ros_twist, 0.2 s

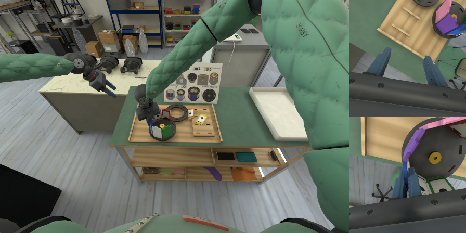R 614 145 157, 4 2 -100, 45 -89 0, 5. L 743 345 269, 17 -47 -87, -94 -34 0, 64. Base. Head 0 48. Camera 145 8 742, 66 0 -75, 1 -100 0

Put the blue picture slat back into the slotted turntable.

right_twist: {linear: {x: 0.001, y: 0.007, z: -0.018}, angular: {x: 0.00, y: 0.00, z: 0.00}}
right_gripper: {position: 0.000}
left_twist: {linear: {x: 0.000, y: 0.000, z: 0.000}, angular: {x: 0.00, y: 0.00, z: 0.00}}
left_gripper: {position: 0.064}
cmd_vel: {linear: {x: 0.000, y: 0.000}, angular: {z: 0.00}}
head: {pan: 0.00, tilt: 0.00}
